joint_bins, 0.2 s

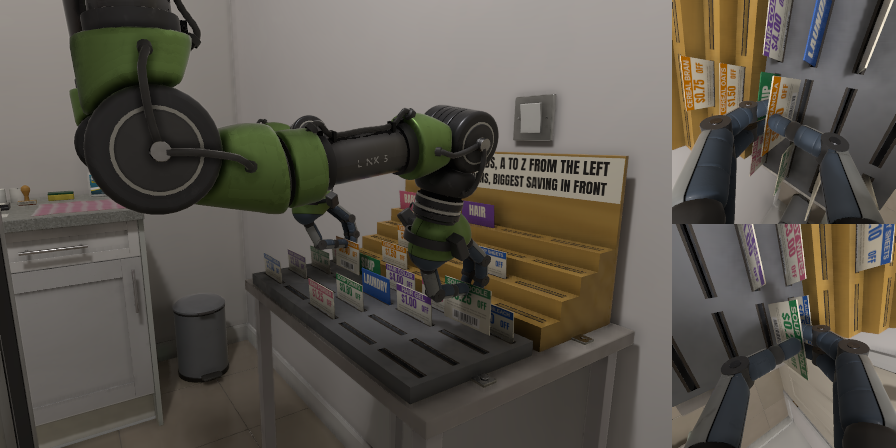R joints 3 -5 102 10 -105 -1, 490 -198 75, 53 14 -83, 85 -10 52, 0, tips 0 9 135, 12 20 147, -12 20 146. L joints -9 -4 101 11 -103 10, 492 126 76, 53 -14 -83, -85 -9 -52, 0, tips 0 -7 135, 12 -18 147, -12 -18 147. Torso joints 791. Base. Camera 23 -637 305, 50 84 -20, 86 -51 -1

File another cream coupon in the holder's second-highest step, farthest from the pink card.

127 144 126 129 117 131 1 128 128 128 128 128 128 128 128 128 131 144 128 129 115 128 0 128 128 128 128 128 128 128 128 128 128 128 128 128
